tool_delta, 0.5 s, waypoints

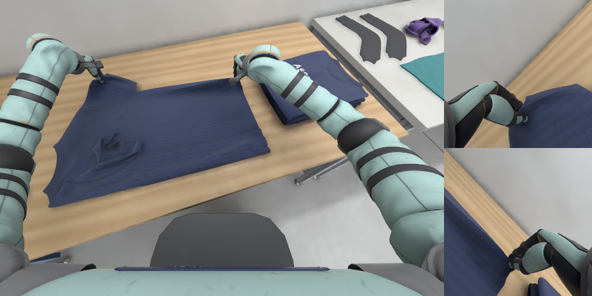R 57 422 509, -9 96 27, -25 -28 93, 0, tips 13 33 104, 18 42 106, 2 39 106. L -451 430 503, -3 100 9, 35 9 -93, 0, tips 12 -30 105, 18 -41 105, 4 -40 106. Base. Head 0 53. Camera 1291, 0 90 44, 100 0 0

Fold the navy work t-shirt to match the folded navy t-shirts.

R499496498498500499500t504530484i496478488m502490494 L497531455497500499501t505465482i498519490m501512493 B500500500
